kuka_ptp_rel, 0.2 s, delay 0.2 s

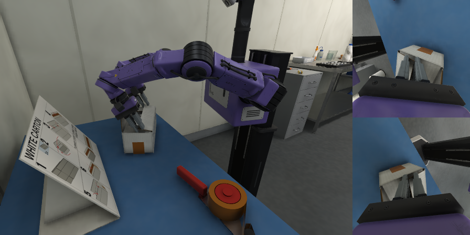R joints 106 40 72 88 -12 -123 8, 463 -178 124, -46 9 -88, -87 16 47, 15. L joints 118 3 42 61 11 -117 -26, 513 86 124, -46 8 -89, 87 -16 -46, 16. Torso joints 649. Base. Camera 529 757 473, -23 -88 -42, -97 24 1

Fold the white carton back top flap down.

R: PTP_REL {A1 0.22, A2 -0.28, A3 -0.07, A4 0.57, A5 0.23, A6 -0.54, A7 -0.06}
R: GRIP(22.5)
L: PTP_REL {A1 1.17, A2 1.09, A3 -0.22, A4 2.94, A5 -0.42, A6 1.57, A7 0.64}
L: GRIP(14.0)
